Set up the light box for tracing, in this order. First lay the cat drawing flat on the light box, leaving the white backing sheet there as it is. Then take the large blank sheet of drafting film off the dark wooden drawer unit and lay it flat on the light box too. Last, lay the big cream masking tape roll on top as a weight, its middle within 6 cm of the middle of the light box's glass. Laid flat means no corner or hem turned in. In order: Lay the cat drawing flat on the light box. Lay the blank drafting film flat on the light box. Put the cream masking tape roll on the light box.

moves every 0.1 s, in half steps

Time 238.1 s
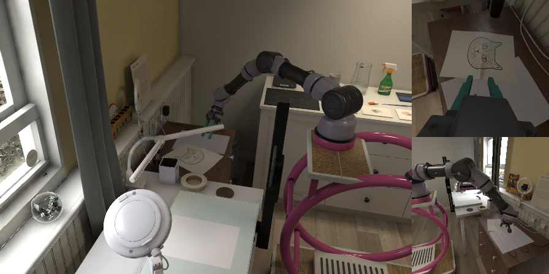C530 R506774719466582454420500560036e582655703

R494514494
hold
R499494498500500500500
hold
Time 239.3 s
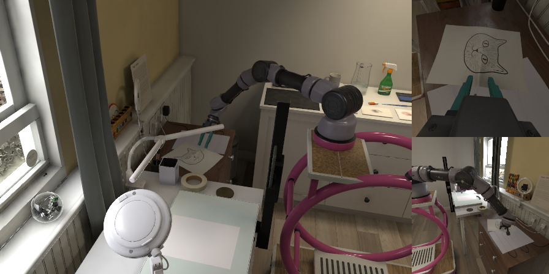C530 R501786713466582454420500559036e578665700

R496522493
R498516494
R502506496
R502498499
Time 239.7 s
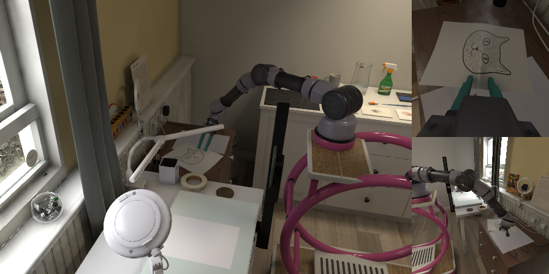C530 R501789712466582454420500560036e578668700

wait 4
R501496497
R500496496
hold
hold
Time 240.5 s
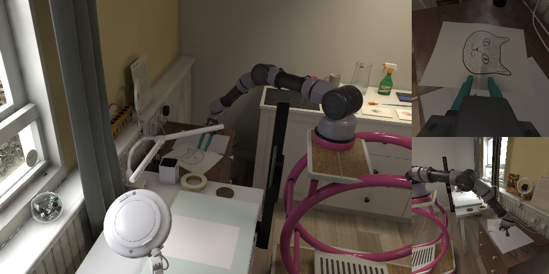C530 R501789712466582454420500560036e578668700

hold
R502498499500500500493
R502500499500500500486
hold
hold
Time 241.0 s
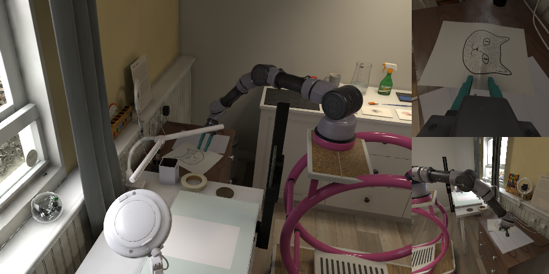C530 R501790712466582454420500560030e578669700

hold
R502496499501500502497
hold
R501496497500500500500
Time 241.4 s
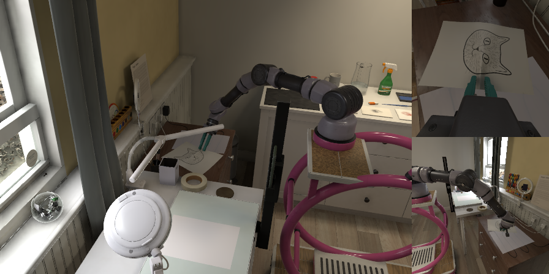C530 R501790712465582454420500560019e578668700

R501496497
R501496497500500500492
hold
R502498499500500500503
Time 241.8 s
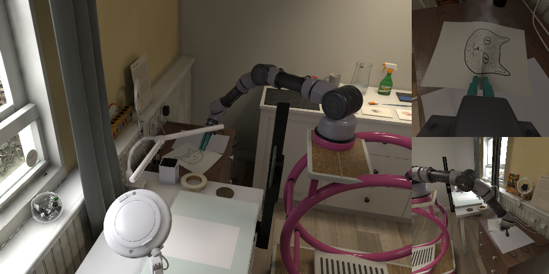C530 R501790712466582454420500560011e578669700

hold
R502496499500500500495
R501496497500500500495
R501496497500500500493
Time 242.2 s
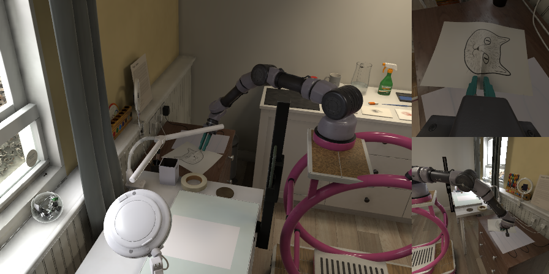C530 R501790712466582454420500560013e578669700

hold
hold
hold
hold
R502496499
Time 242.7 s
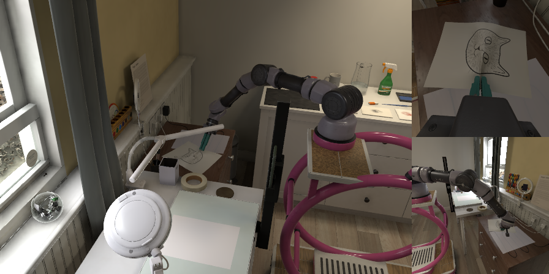C530 R501790712466582453420500560004e578669700

hold
hold
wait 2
R501486497
R501468497
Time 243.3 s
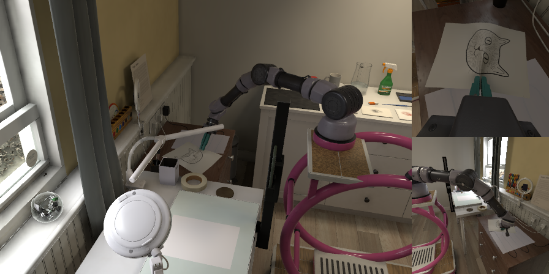C530 R501788712466582453420500560004e578668700

R501450497
R498444497
R495436492e504444500
R491430482e502438496
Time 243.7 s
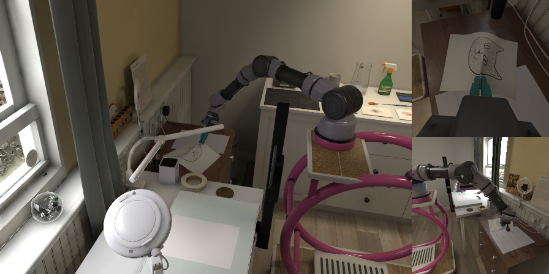C530 R500776711466582454420500560004e578657700

R488424477e501434490
R484426475e499436487
R486434478e499446487
R488446482e500458488
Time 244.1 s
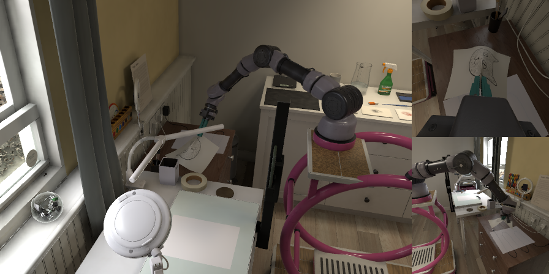C530 R497762706466582454420500560004e578644697

R494464487
R497482492
hold
hold
hold
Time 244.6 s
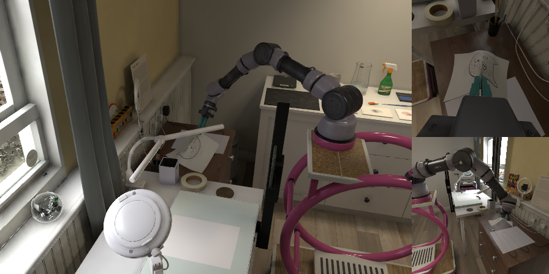C530 R496759705466582454420500560004e578641696

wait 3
R496476493502508499500
R487450487502518499500
R476422482501526502500
R474410479500532500500e512414471
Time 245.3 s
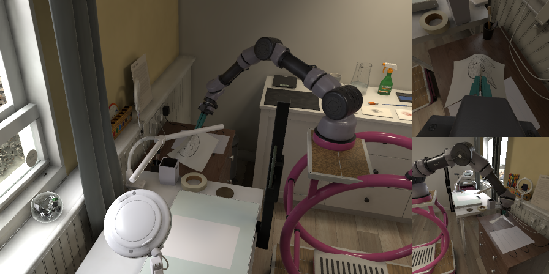C530 R493751703461582458427500568004e578631693

R470398476502534499500e511406462
R469396475502536499500e510406453
R468394473500536500500e509410444
R469392475500534500500e508414438
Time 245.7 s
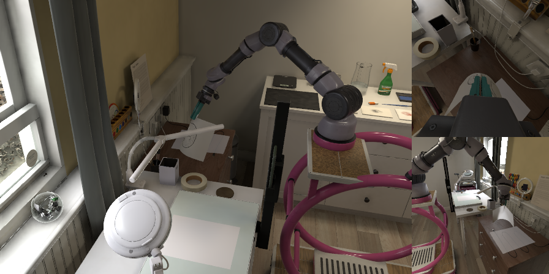C530 R486730698452582470447500585004e581612684

R471392473500532500500e506418432
R471392473502532499500e506424427
R471392473502532499500e505430423
R473392472500530500500e506436420
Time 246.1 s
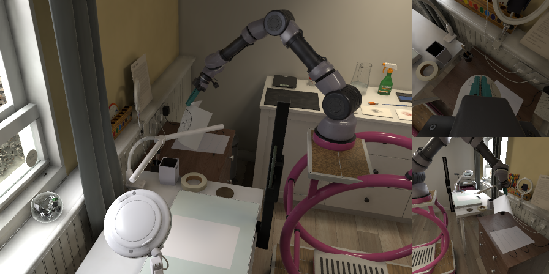C530 R480708693447583482468500595004e582595669

R473392472499528498500e505444419
R473394472501526497500e506450420
R473392472502524499500
R475392473500522500500
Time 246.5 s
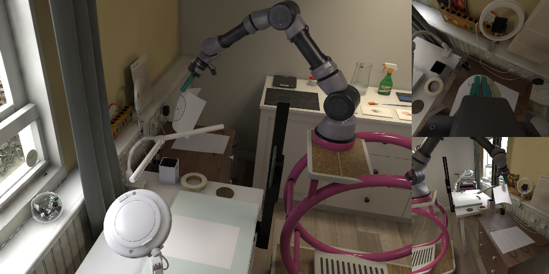C530 R474686688445583493487500599004e583584652

R476392470500518500500
R478392469502514499500
R478392466501510497500e510478453
R481394463e508482457
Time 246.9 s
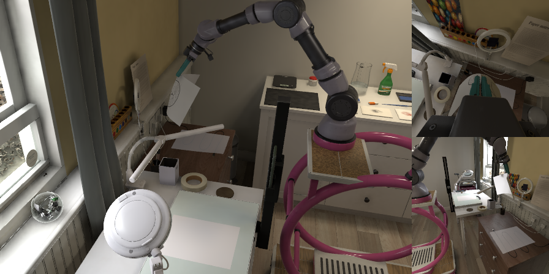C530 R469664682445584499498500600004e585578639

R487400451500500500500e508482454
R494406435500494500500
R502416422500486500500
R509428411500480500500
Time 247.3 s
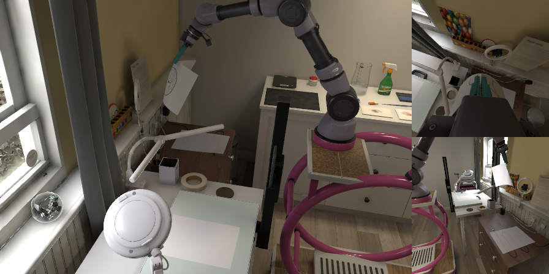C530 R467644670445584496494500600004e588574631

R519444400500474500500
R523456392500470500500
R529468391501466502500
R533478388499464503500
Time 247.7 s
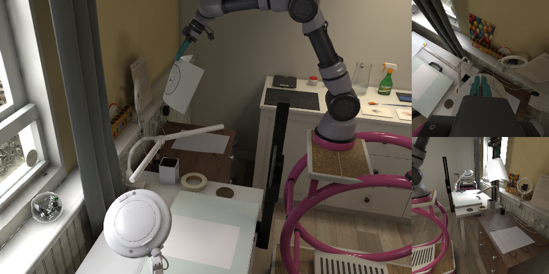C530 R471635648447583486473500596004e596569625

R539486387498462501500e537480491
R539492387498462501500e532484494
R540498389500462500500
R540504389500462500500
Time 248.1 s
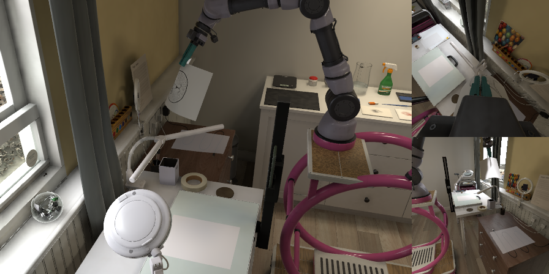C530 R479634625452583471448499586004e603565623

R537512388498464501500
R533520388497468499500
R531526390499470498500
R528530389500472500500
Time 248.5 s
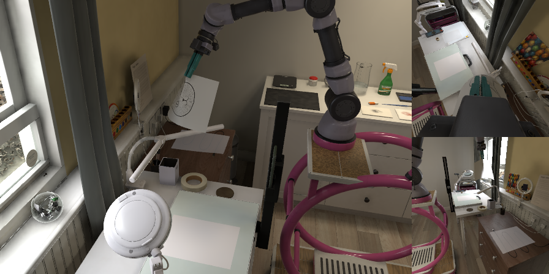C530 R485638602460583460429500571004e606564619

R525534391500474500500
R523536395500476500500
R521542396500478500500
R518542395500480500500
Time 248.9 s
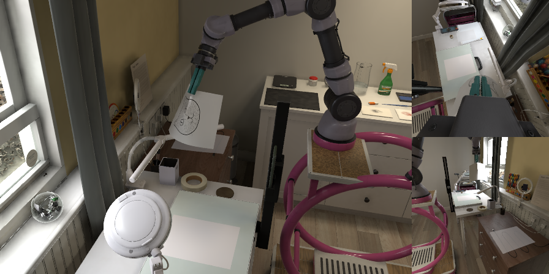C530 R490646580468583454418500557004e603565615

R517546397500482500500e475512483
R516548399500484500500
R513550401500484500500
R512552400502484499500
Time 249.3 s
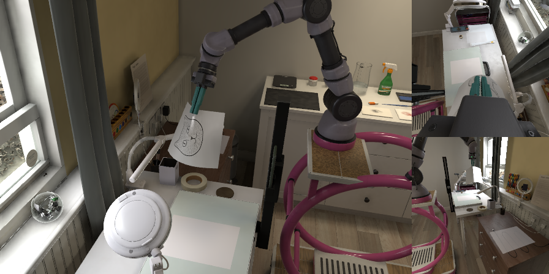C530 R493657558474583451411500546004e597568610

R510554401500486500500
R511554403500488500500
R509556406500488500500
R508556405501488502500e459532462
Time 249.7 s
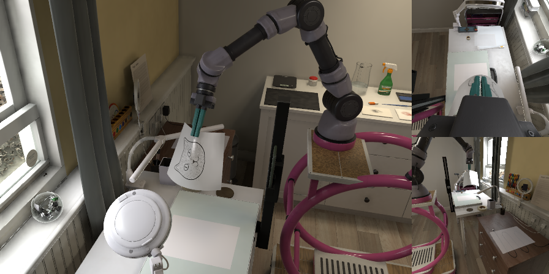C530 R494669538480583449407500537004e589574602

R508558405503490501500e458536461
R509558406502490499500e459540455
R505560409500490500500e460544449
R503562408500492500500e461548447
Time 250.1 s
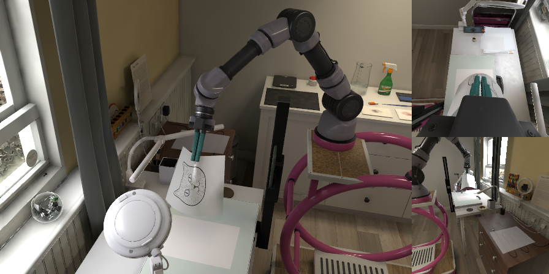C530 R495682518484584448405500530004e580582593

R503562408500492500500
R504562410501492502500
R503558417501494502500
R505552423500494500500
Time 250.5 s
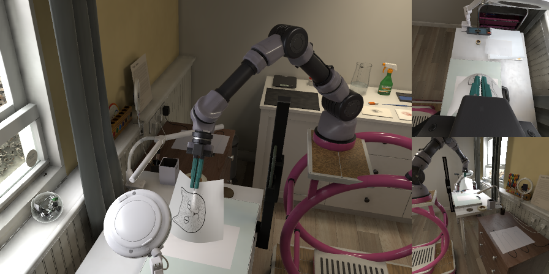C530 R496695499487585448403500524004e573593580

R501542440500496500500
R502530456500496500500
R502514477e500516474
Re505504485
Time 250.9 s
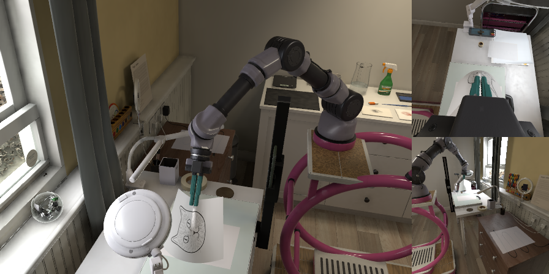C530 R495703489489585448402501522004e571601573

R502496499
hold
hold
R503496501
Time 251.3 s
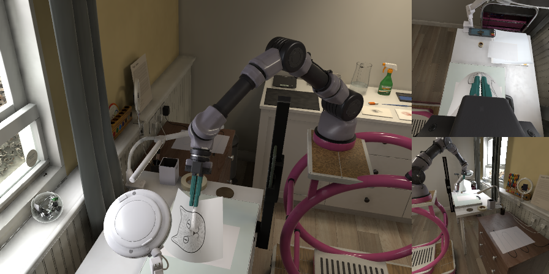C530 R495703489489585448402500522004e571601572

hold
hold
hold
hold
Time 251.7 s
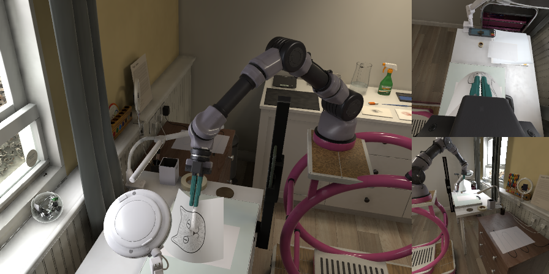C530 R495702489489585448402500522004e571600572

hold
hold
hold
hold
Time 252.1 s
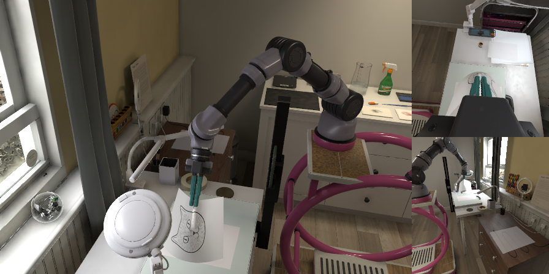C530 R495702489489585448402500522004e571600572

hold
R504518509
R506540520
R509556537
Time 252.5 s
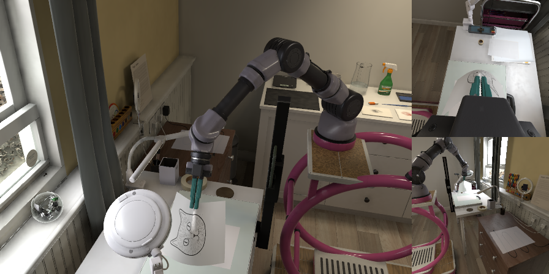C530 R496708492489585448402500522004e570601572

R515558550e477506534
R518552569e478498550
R520542580e481490560
R521536584e483490563
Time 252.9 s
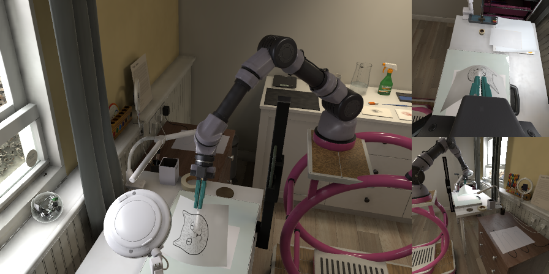C530 R499719506488585448402500522004e566601582

R521538584e480494565
R520544582e477502565
R519550578e473512565
R518558572e467524564
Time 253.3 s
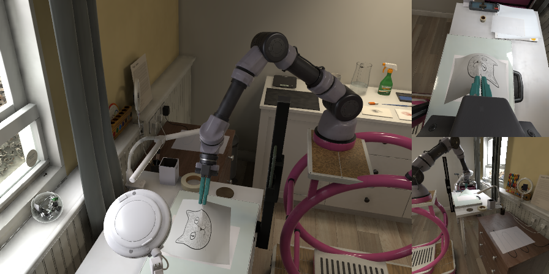C530 R503729523488585448402500522004e561602595

R516564566e466534562
R515572560e462544560
R513576553e461554558
R512580545e460562557
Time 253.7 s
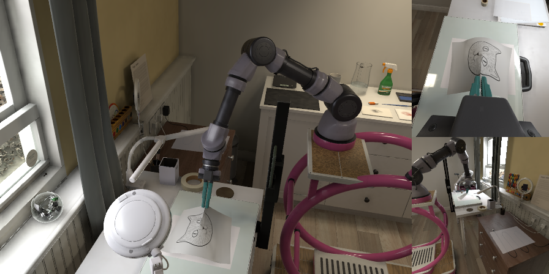C530 R506745535489585448402500522004e553611608

R509580537e461568551
R508576528e467566541
R506566520e473560532
R505552511e481550522
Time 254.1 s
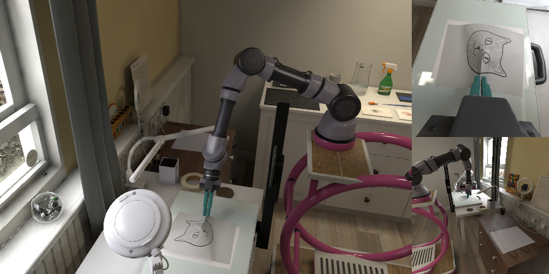C530 R507761541489585448402501522004e546624617

R503538508
R504520502
hold
R501498502
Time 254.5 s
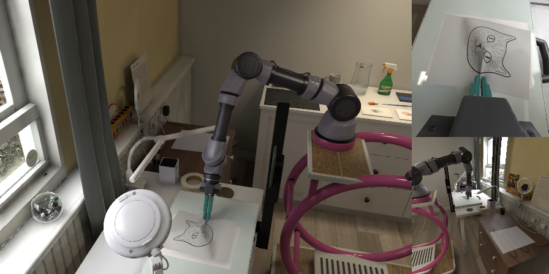C530 R507765541489585448402500522004e544630619

hold
hold
R502498499
hold
R502500499
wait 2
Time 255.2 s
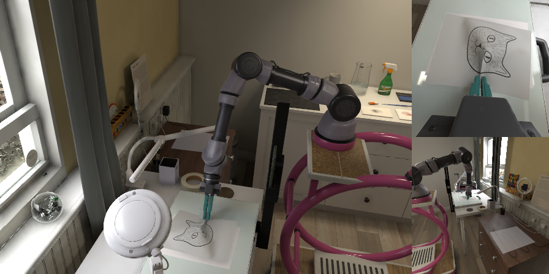C530 R507765542489585448402500522004e544630619

hold
hold
R502498499501500502536
hold
hold
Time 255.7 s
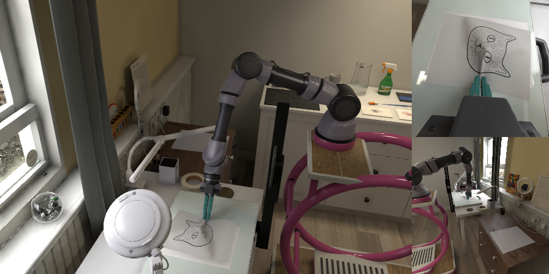C530 R507765542488585448402500522004e544630619

hold
hold
hold
hold
